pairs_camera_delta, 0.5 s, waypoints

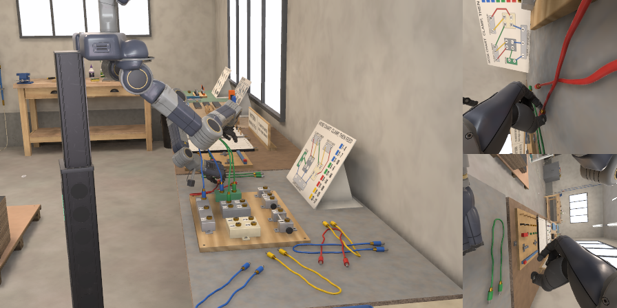R 2 -65 2233, 43 60 67, -70 -24 67, 14, tips 15 27 124, 15 67 125, 6 43 74, -10 40 66, -21 39 59. L -57 122 2220, 12 50 86, -99 8 10, 1, tips 12 -35 124, 16 -59 126, 6 -43 73, -10 -40 65, -22 -39 58. Base. Camera 1524, -1 -97 -25

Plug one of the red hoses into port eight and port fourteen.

R: position x=+1 y=+34 z=-12 rotation rx=+0.2 ry=+0.9 rz=+0.2 grip=+1 thumb thumb_x=+0 thumb_y=+0 thumb_z=+0 index index_x=+0 index_y=+0 index_z=+0 middle middle_x=+0 middle_y=+1 middle_z=+0 ring ring_x=+0 ring_y=+0 ring_z=+0 little little_x=+0 little_y=+0 little_z=+0 | L: position x=-24 y=-23 z=-14 rotation rx=-0.5 ry=-0.8 rz=+0.6 grip=-1 thumb thumb_x=+5 thumb_y=-25 thumb_z=-10 index index_x=+5 index_y=+25 index_z=-11 middle middle_x=+0 middle_y=+0 middle_z=-6 ring ring_x=+0 ring_y=+0 ring_z=-6 little little_x=+1 little_y=-1 little_z=-4 | base forward=+1 left=+0 turn_left=+0.0
